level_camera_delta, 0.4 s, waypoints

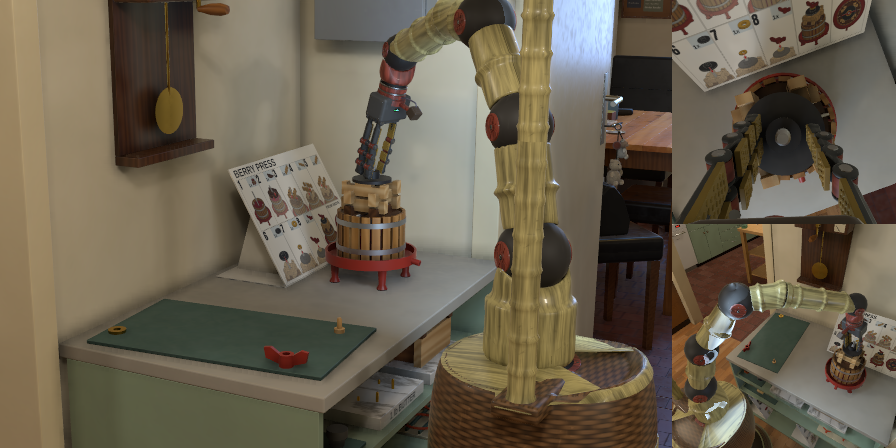R 89 442 2387, -20 96 20, 70 0 71, 46. Base. Camera 715, 0 24 97, 100 0 0

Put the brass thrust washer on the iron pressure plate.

R508458488500500500500 B500500500
